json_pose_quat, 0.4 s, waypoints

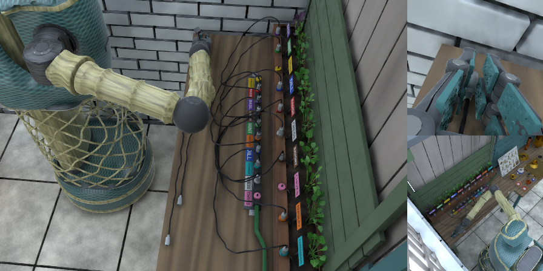R 565 260 50, 3 90 -43, 100 -3 -1, 13. Base. Camera 649 -1117 1246, -3 57 -82, 100 6 0
{"arm": {"position": [0.565, 0.260, 0.050], "rotation": [0.372, -0.609, -0.588, -0.381], "gripper": 0.013}, "base": [0.000, 0.000, 0.000]}

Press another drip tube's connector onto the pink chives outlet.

{"arm": {"position": [0.568, 0.152, 0.164], "rotation": [0.223, -0.754, -0.535, -0.310], "gripper": 0.000}}
